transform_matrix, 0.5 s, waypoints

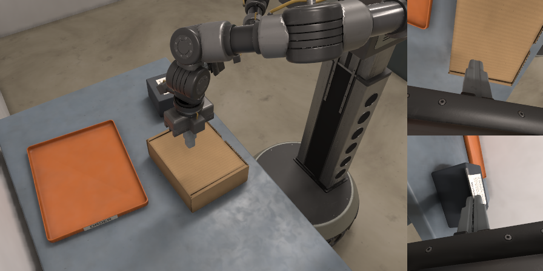R 431 -216 943, 97 13 -20, 20 -3 98, 0. L 618 96 1032, 3 0 -100, -100 -3 -3, 0. Base. Camera 922 670 1805, -34 -56 -76, -85 53 -2
right matrix: -0.127 0.203 0.971 0.431 0.990 -0.027 0.135 -0.216 0.054 0.979 -0.198 0.943; gripper: 0.000
left matrix: 0.032 -0.999 0.026 0.618 -0.999 -0.032 -0.001 0.096 0.002 -0.026 -1.000 1.032; gripper: 0.000
base: 0.000 0.000 0.000

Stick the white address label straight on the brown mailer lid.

right matrix: -0.125 0.204 0.971 0.423 0.991 -0.027 0.133 -0.210 0.053 0.979 -0.199 0.990
left matrix: 0.032 -0.999 0.027 0.618 -0.999 -0.032 -0.001 0.096 0.002 -0.026 -1.000 1.032
